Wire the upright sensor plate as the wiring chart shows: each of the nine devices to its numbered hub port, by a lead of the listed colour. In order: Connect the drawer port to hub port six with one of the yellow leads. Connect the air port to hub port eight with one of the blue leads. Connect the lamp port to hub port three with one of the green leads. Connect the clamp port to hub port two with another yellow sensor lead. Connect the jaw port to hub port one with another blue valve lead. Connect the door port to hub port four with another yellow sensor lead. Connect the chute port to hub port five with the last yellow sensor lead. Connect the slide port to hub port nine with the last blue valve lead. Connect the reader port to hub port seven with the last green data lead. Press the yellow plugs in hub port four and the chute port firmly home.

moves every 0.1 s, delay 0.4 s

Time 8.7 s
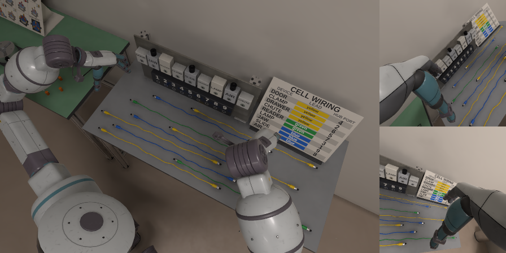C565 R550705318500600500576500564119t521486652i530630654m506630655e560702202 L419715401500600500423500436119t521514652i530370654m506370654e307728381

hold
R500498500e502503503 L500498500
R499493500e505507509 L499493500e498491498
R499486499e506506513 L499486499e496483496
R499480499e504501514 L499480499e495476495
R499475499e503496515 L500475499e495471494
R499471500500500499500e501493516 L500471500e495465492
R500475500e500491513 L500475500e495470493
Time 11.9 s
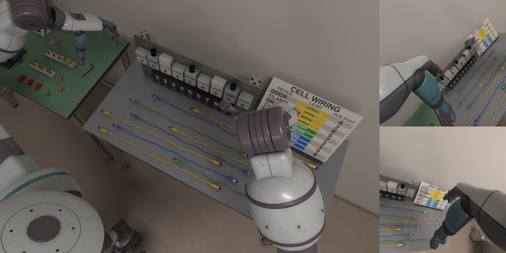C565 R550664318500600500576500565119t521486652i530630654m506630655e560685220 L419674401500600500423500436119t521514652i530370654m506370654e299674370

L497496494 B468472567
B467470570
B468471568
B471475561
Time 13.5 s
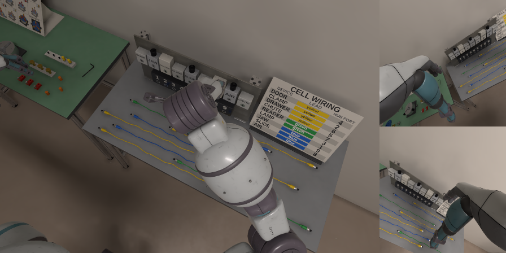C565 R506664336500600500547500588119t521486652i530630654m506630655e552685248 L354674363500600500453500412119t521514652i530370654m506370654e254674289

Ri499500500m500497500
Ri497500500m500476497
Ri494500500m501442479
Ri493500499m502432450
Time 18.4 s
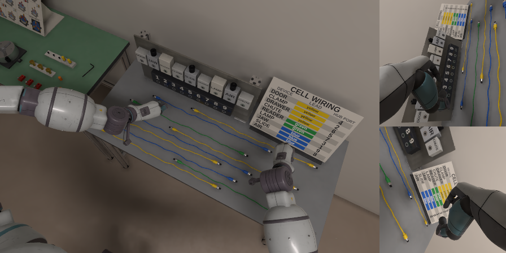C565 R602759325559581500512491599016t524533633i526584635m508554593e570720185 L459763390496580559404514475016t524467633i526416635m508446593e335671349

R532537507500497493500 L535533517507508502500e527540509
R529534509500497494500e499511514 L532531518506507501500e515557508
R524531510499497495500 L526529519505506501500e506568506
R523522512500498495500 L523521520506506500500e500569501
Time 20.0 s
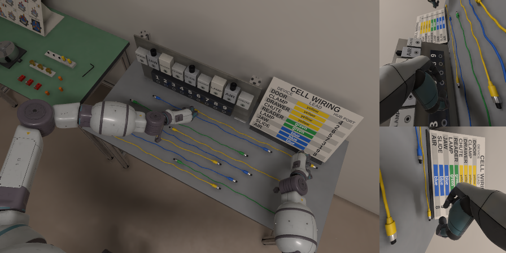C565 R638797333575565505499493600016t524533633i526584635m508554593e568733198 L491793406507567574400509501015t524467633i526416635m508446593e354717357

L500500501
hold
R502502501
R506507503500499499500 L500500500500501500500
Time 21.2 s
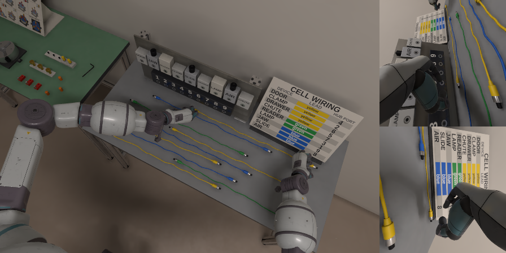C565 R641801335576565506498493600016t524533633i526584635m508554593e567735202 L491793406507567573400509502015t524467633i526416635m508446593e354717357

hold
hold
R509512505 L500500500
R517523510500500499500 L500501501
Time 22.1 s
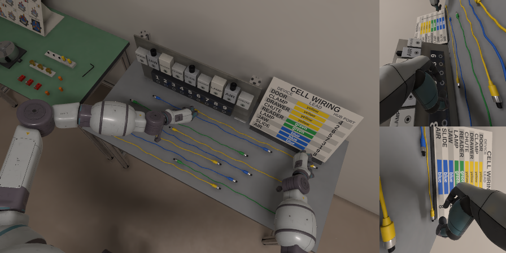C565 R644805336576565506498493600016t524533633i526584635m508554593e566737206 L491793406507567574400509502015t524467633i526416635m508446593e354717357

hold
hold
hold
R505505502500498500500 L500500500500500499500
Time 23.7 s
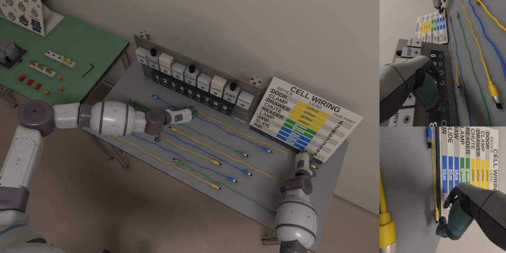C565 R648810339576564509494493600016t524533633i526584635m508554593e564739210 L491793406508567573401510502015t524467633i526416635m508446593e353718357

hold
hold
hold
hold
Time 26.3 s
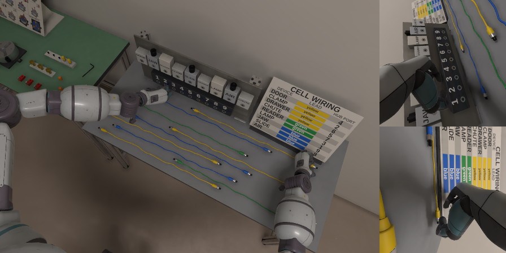C565 R649811339576564507496493600016t524533633i526584635m508554593e564740212 L457773427494557582400496496015t524467633i526416635m508446593e333694354

L454477512502495503500e471480485
L453478510501495503500e471481484
L452479508501495503500e471482483
L451480506501495502500e471484482
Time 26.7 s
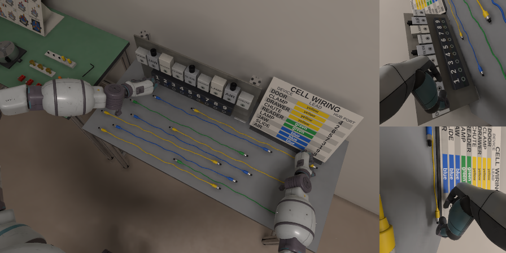C565 R648812339576564507496493600016t524533633i526584635m508554593e564740212 L437763434487553584401491490015t524467633i526416635m508446593e319683349

L451483504500495502500e471486481
L451484503500495501500e470489480
L453485501500495501500e470490479
L454488498499495501500e471493479
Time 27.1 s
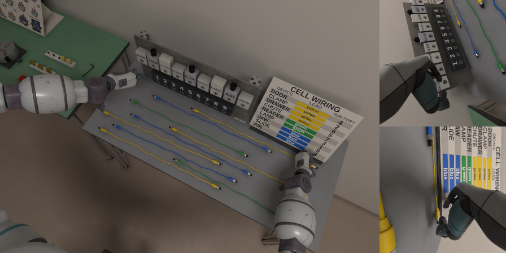C565 R649811339576564507496493600016t524533633i526584635m508554593e564740212 L419755438481551584402488484015t524467633i526416635m508446593e309677343

L456490496499496500500e471495478
L457491495499496500500e471498478
L459493494498496500500e472500478
L462495493498496500500e475501479
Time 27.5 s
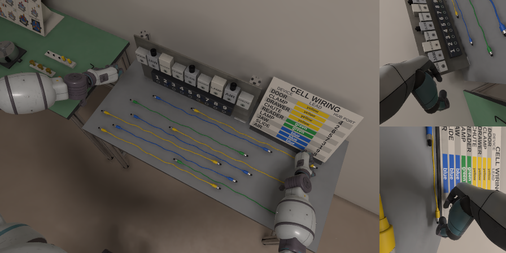C565 R649811339576564507496493600016t524533633i526584635m508554593e564740212 L398748439475550583403487478015t524467633i526416635m508446593e296673335

L464497493499497499500e476503479
L467498492499497499500e477505480
L469499491e479506481
L472501491498498500500
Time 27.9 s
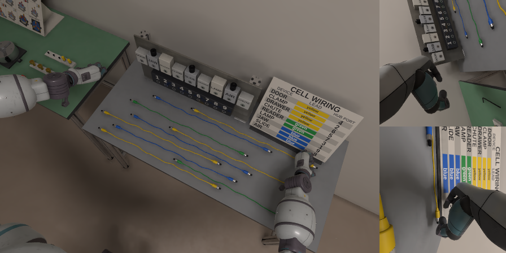C565 R649811339576564507496493600016t524533633i526584635m508554593e564740212 L380744437470551581405487473015t524467633i526416635m508446593e283673325

L475503491498498500500
L478504491498498499500e483510484
L481505490e485509485
L484506490499500499500e486510486
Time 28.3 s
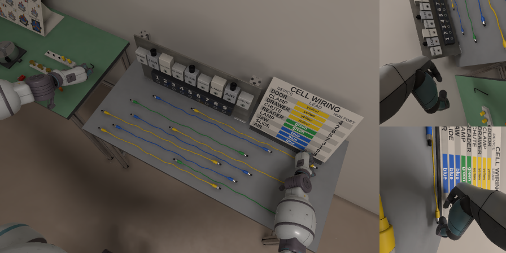C565 R649811339576564507496493600016t524533633i526584635m508554593e564740212 L366743433468553579405488470015t524467633i526416635m508446593e273675316

L487508489498500498500e486514487
L490509490498501498500e488516489
L494509490498501498500e489516490
L497510489498501498500e490517491
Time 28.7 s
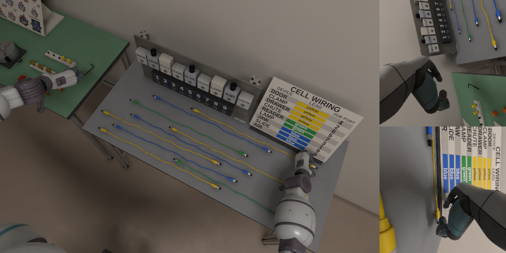C565 R649811339576564507496493600016t524533633i526584635m508554593e564740212 L356745429468555577406488469015t524467633i526416635m508446593e265680309

L500509489498502498500e491518492
L503510489498503498500e493518494
L506510489498503497500e494518495
L508510489498503497500e495518496
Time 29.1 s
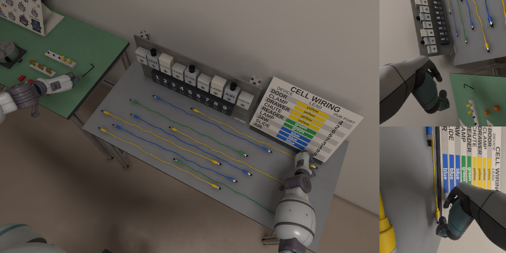C565 R648811339576564507496493600016t524533633i526584635m508554593e564740212 L352748425470558576405490470015t524467633i526416635m508446593e260686304

L510509490499503497500e496519497
L512508490499504497500e498519499
L514508490499504498500e497519499
L516506490499504498500e500519501
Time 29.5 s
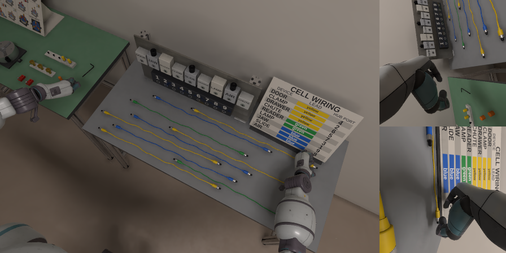C565 R649811339576564507496493600016t524533633i526584635m508554593e564740212 L353753419476561576403494475015t524467633i526416635m508446593e256696301

L517508490499505497500e500519502
R499503499499500500500 L518508491499505497500e501517502
L519502492499505497500
L519504490499505498500
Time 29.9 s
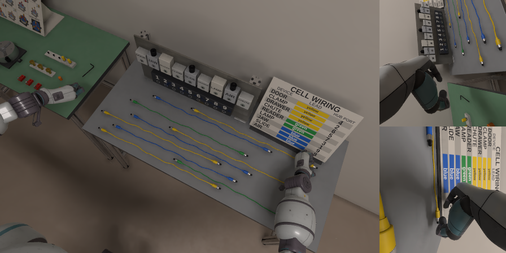C565 R649810339576564508496492600016t524533633i526584635m508554593e564739212 L359756415482563576402497480015t524467633i526416635m508446593e255704301

R500501500 L519504491499505498500
L519503491500505498500
L519502492500504498500
L519502492500504498500e505510506
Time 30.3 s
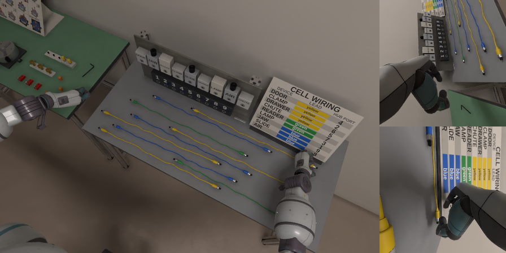C565 R649811339576564507497493600016t524533633i526584635m508554593e564740212 L367759411490564576401500487015t524467633i526416635m508446593e256710302

L518501493500504498500
L517499493500505498500
L516502493500504499500
L514500494500504499500e504505505
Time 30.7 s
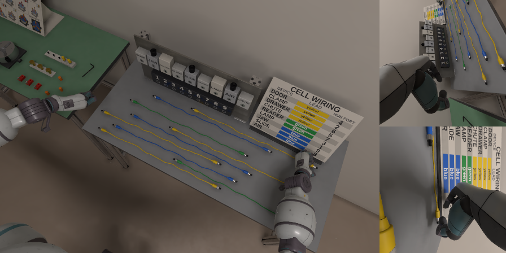C565 R649811339576564507496493600016t524533633i526584635m508554593e564740212 L374760408496565576400502493015t524467633i526416635m508446593e257715303

L514500494500504499500e504503505
L512499494500503499500e502503503
L511500495500503499500e502503503
L509500496
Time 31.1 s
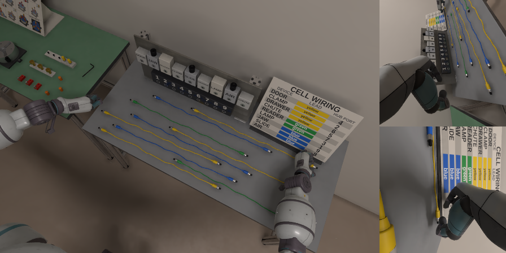C565 R649811339576564507496493600016t524533633i526584635m508554593e564740212 L381760405502565576400505499015t524467633i526416635m508446593e258719305

L508499497500502499500
L507500497
L505500498500501500500
L504500498500501500500
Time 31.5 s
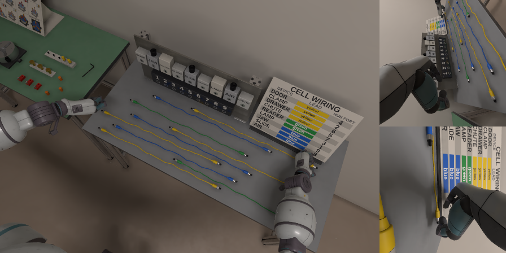C565 R649811339576564507497493600016t524533633i526584635m508554593e564740212 L387760402507565576400506503015t524467633i526416635m508446593e260720307

hold
hold
hold
hold
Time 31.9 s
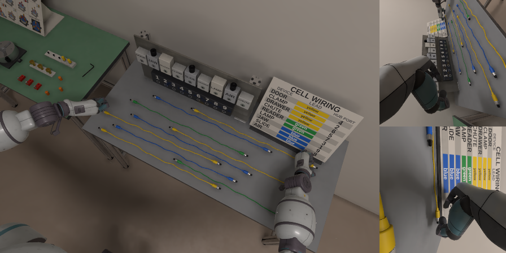C565 R649811339576564507497493600016t524533633i526584635m508554593e564740212 L390760401508564576400506506015t524467633i526416635m508446593e261722308

hold
L499499500
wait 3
R500499500 L511505499
R499499500 L524510499
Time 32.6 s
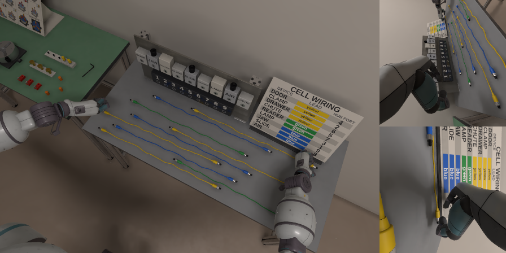C565 R649811339576564507496493600016t524533633i526584635m508554593e564740212 L390760401509564576400507506015t524467633i526416635m508446593e261722308

R499499500 L536515499
R499499500 L543517499
R499498500500501500500 L548518498e537545524
R499497499 L550519498501500500500
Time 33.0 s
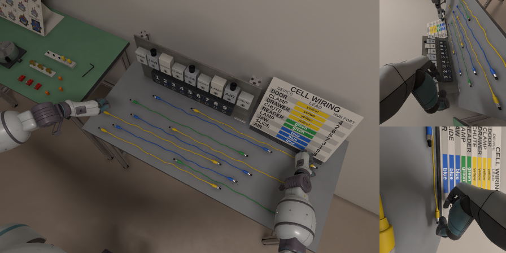C565 R648811339576564507497493600016t524533633i526584635m508554593e564740212 L395761400509564576400507506016t524467633i526416635m508446593e264727311

R499497499 L551519498
R499497499 L551520497
R499497500 L550520497
R499497499 L550520498
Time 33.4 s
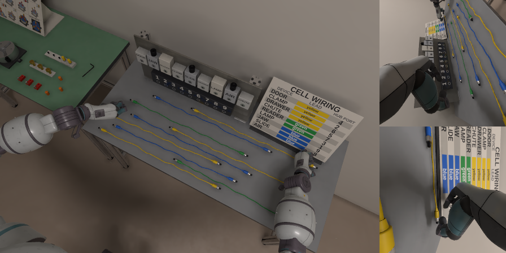C565 R648810339576564507497493600016t524533633i526584635m508554593e564739211 L414769400509564576400507506016t524467633i526416635m508446593e279746321

R498498499 L550520498
R498498499500501500500 L551519497
R498498500 L551520497
R499498500 L550521498
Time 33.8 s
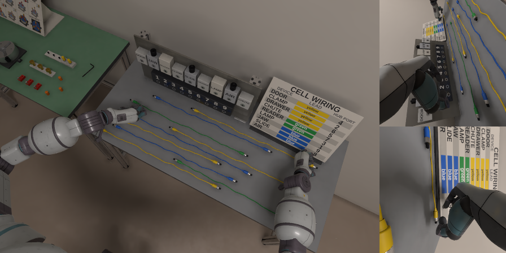C565 R647809339576564506497493600016t524533633i526584635m508554593e565739210 L435777400509564576400507506016t524467633i526416635m508446593e299762328

R499498500 L549521499
R499498499 L549520500
R499498499 L549520503
R499498499 L549521507
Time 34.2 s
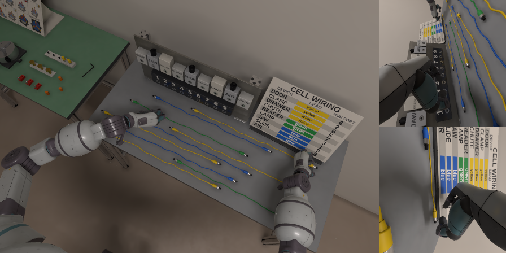C565 R647808339576564506498493600016t524533633i526584635m508554593e565739209 L453785399509564576400507506016t524467633i526416635m508446593e314771330

R498498500 L548521513
L546521517
R499499500 L542520520
L537518521e537496504
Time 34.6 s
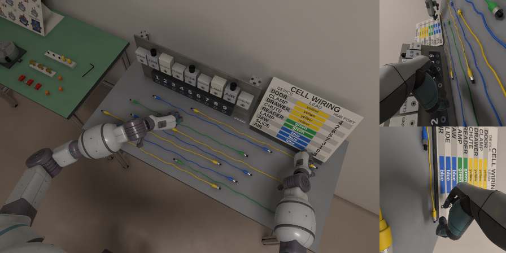C565 R646807338577564506498493600016t524533633i526584635m508554593e565739209 L474793400509564576400507506016t524467633i526416635m508446593e335780332

R499498499500501499500 L530515521501501499500e531494504
R499498499 L524513519
R499498500 L518511515
R500498500 L513507511
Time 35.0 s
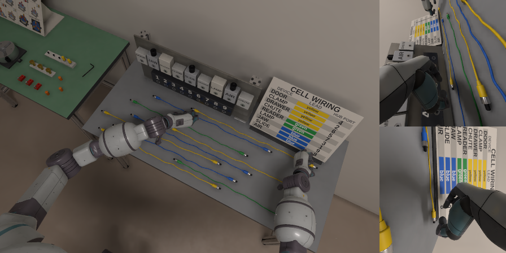C565 R646806338576564506498493600016t524533633i526584635m508554593e565738208 L493802407509564576400507506016t524467633i526416635m508446593e355782332

L506504507
hold
hold
hold
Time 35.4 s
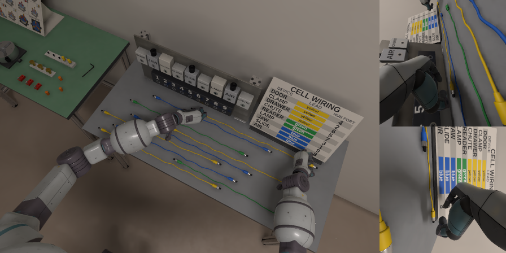C565 R645806338577564505499493600016t524533633i526584635m508554593e565738208 L503807414509564576400507506016t524467633i526416635m508446593e367780334

R505507501500497500500 L500507506
R510515503500494500500 L501513512
R512519503500494501500 L501517516
R512516504500495501500 L500515515
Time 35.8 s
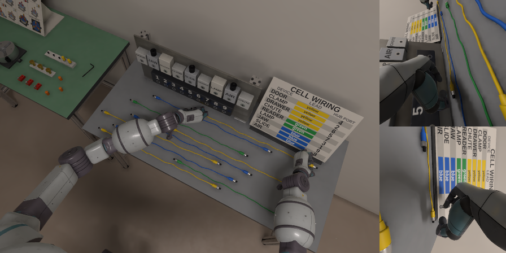C565 R645805338577564505499493600016t524533633i526584635m508554593e565738208 L504807415510564577400507507016t524467633i526416635m508446593e369780334

R513512502500497500500 L500513514
R512510501 L500510512500500500500
R509508502 L501507510
R506506500 L501505506
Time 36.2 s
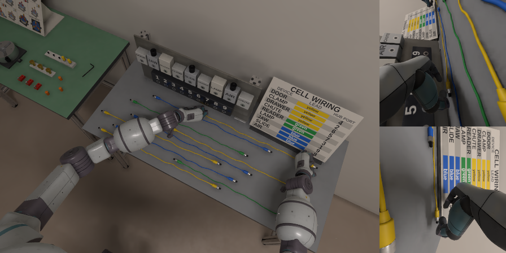C565 R650812340576564511491493599016t524533633i526584635m508554593e564739212 L504813421510564576400507507016t524467633i526416635m508446593e372779334

R500503495 L498503499
R495501489 L495501491
R492500485 L492500486
R492499484 L492499484i500501501
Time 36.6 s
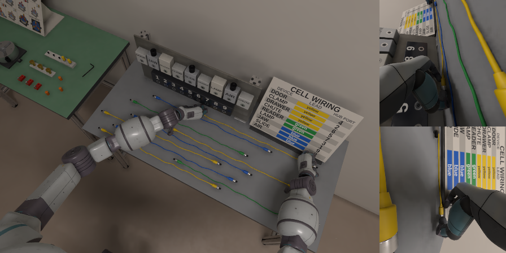C565 R654815340576564512490493599016t524533633i526584635m508554593e563739216 L505816425510564577400507507015t524467633i526416635m508446593e374778334

R495497490 L491501484
R499495497 L491501484
R499490502 L492501485
R499485502500503500500 L492502485i500500499
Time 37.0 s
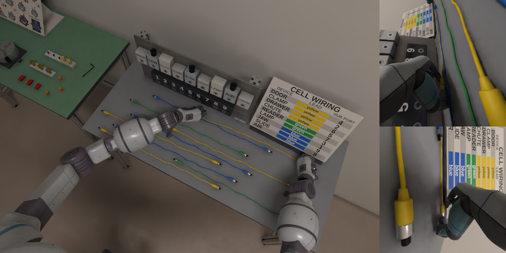C565 R652816335576564512490493599016t524533633i526584635m508554593e564740211 L502817421510564577400507507016t524467633i526416635m508446593e371780333

R499487502500508500500 L491501485
R499493503500513500500 L492501485
R499495504500516499500e495510512 L495499491
R499495504500517498500e495508516 L499495497t500501500
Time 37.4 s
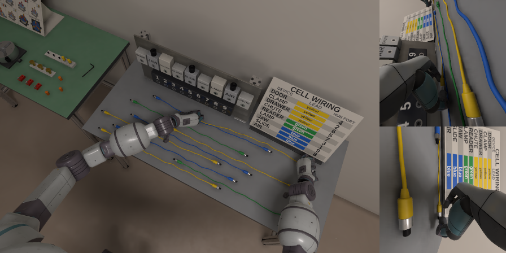C565 R651811334576564511492493599016t524533633i526584635m508554593e565739207 L498817414510564576400507507015t524467633i525416636m508446593e364785330

R499496504500517498500 L501489500500498500500
R498497504500517498500 L502485500500495500500
R498497505499516498500 L502487499500489500500
R498497506499516499500 L503493498500484501500
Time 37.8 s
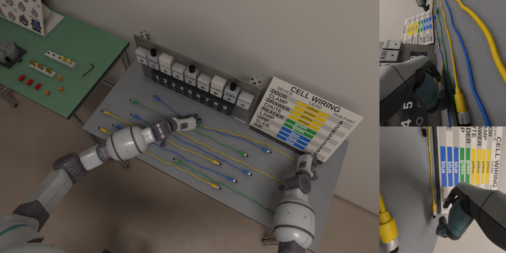C565 R650809334577564497510493599016t524533633i526584635m508554593e564742209 L496816409510564577400507507016t524467633i526416635m508446593e361787329

R499498506499517499500 L503497498500481501500
R498499506499516499500 L503496499501481501500
R498499504500510498500 L503496499502480501500
R498499502500504499500 L503497498502480501500
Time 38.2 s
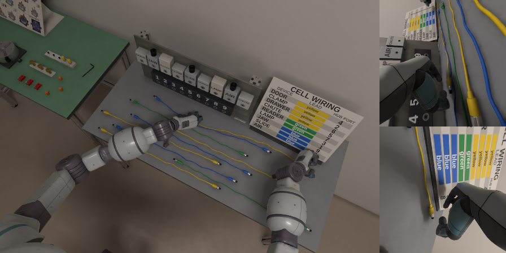C565 R650807335575562479532493594016t524533633i526584635m508554593e561745217 L496811409502564577400507496016t524468633i526416635m508446593e364787328

L504497497501480500500e533502489
L504496497501481501500
L504497499502481501500
L504498499502481501500
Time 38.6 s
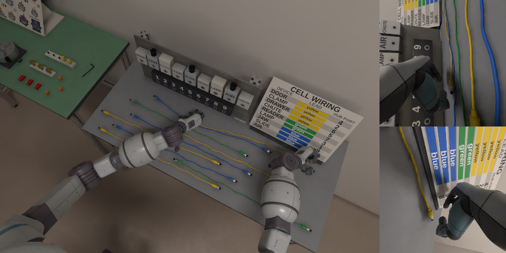C565 R649807337571562466548492587016t524533633i526584635m508554593e557747228 L496810409480564574405507469016t524468633i526416635m508446593e376792321

L504498498501481501500
L504497498501481501500
L505497498501481501500
L505498498501481501500e535478500
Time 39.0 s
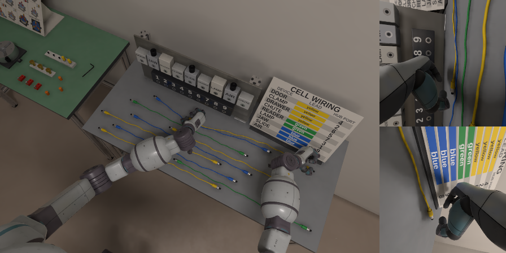C565 R649807336571562466549493587016t524533633i526584635m508554593e557747228 L497809408460563567417507445016t524468633i526416635m508446593e390792317

L506497498501481501500e533471506
L504498499501482501500e531470506
L503498499500488500500e521480503
hold
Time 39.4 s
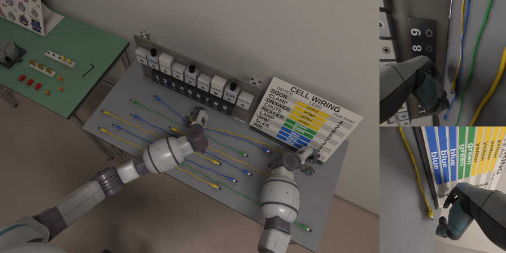C565 R649807336571562466549493587016t524533633i526584635m508554593e557747229 L498808407442562552438507422016t524468633i526416635m508446593e409786314

hold
hold
hold
hold
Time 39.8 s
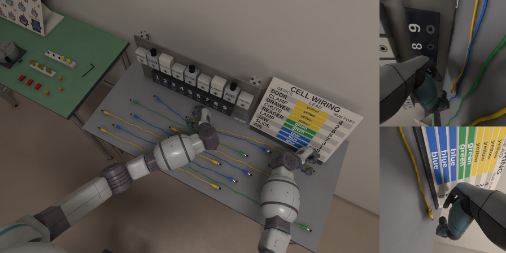C565 R649807336571562465549493587016t524533633i526584635m508554593e557747229 L498808406433562541452507412016t524468633i526416635m508446593e417777316

R501509499500503500500t500503500i500497500 L497509501500503500500t500496500i500503500e490502505
R501517497500506500500t500505500i500496500 L494517502501505500500t500495500i500505500e482504509
R499517498500506500500i500496500 L492519504500504500500e483506507
R499512499500504499500i500496500 L495513503500503500500i500504500
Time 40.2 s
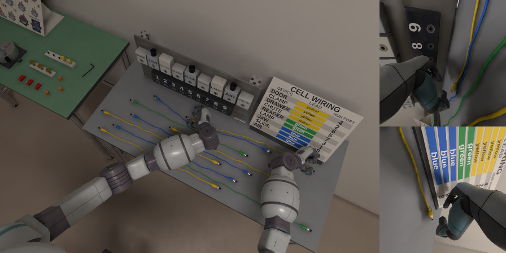C565 R649807336571562466549493587016t524533633i526584635m508554593e557747229 L498807406433562541452507412016t524468633i526416635m508446593e417777316

R501508498500503500500 L497507501500502500500
R501506497500503500500t500501500 L498506500500502500500t500499500
R501506498t500497500i500500501 L498507501t500503500
R499509501t501501499i501496499m500500499 L498509501t500499499i500504499m500500499
